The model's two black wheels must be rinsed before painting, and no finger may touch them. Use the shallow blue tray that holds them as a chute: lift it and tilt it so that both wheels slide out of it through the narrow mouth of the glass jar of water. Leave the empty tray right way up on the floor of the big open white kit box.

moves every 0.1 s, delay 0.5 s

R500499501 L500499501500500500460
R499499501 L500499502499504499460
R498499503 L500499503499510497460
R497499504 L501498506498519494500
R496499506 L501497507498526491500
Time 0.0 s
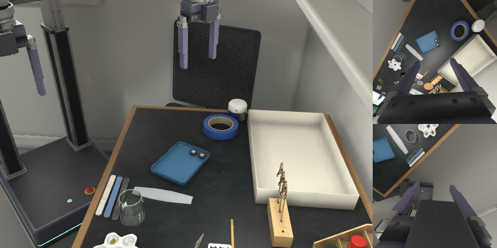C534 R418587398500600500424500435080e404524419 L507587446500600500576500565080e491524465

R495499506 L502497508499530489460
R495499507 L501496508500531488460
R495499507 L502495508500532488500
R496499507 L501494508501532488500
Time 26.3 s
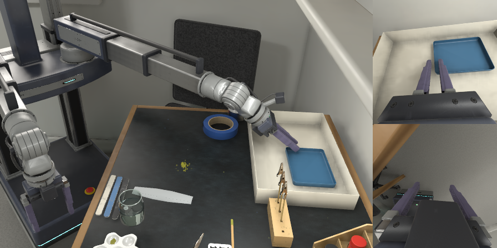C534 R415678403500600500424500435080e400615423 L581656455576564494492500400018e514615475

R499468501e500475500 L499471500e500475501
R499467501e500475500 L500470501e500475501
R500467500e500475500 L500471501e500475501
R500471500e500475500 L500474501e501475501
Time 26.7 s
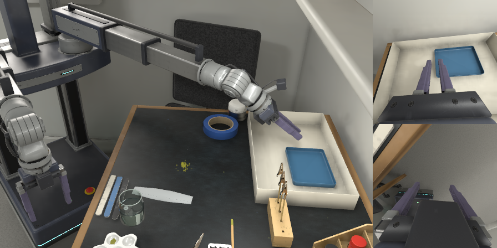C534 R415668403500600500424500435080e400605423 L581645455577563494492500400018e514605475

R500477500e500479500 L499481500e503479500
L499489500
hold
hold
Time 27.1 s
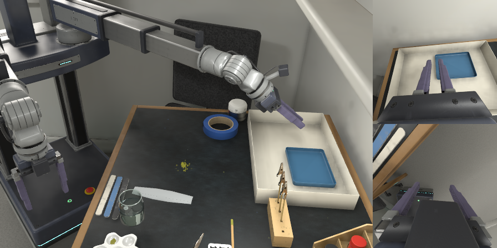C534 R415658403500600500424500435080e400595423 L581635455577563494492500400018e514595475

hold
hold
hold
hold
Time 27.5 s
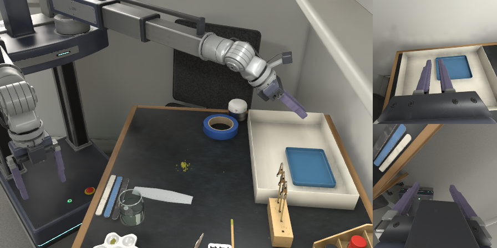C534 R415650403500600500424500435080e400587423 L581628455576564494492500400018e515587475

hold
hold
hold
hold
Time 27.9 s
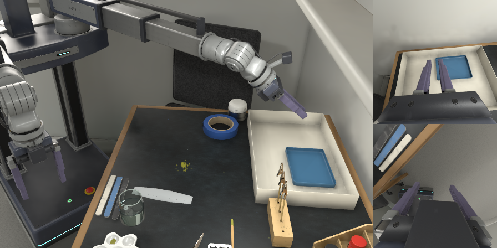C534 R415650403500600500424500435080e400588423 L581628455576564494492500400018e514588475

hold
hold
hold
hold
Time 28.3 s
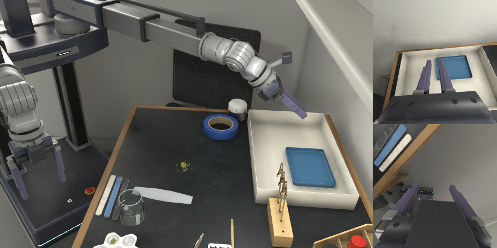C534 R415650403500600500424500435080e400588423 L581628455576564494492500400018e514588475

hold
hold
hold
hold
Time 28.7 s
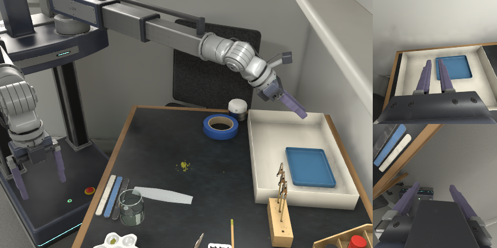C534 R415650403500600500424500435080e400588423 L581628455576564494492500400018e514588475

hold
hold
hold
hold
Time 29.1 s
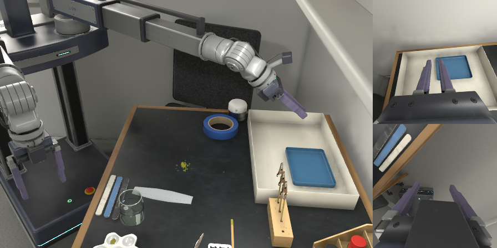C534 R415650403500600500424500435080e400588423 L581628455576564494492500400018e514588475

done
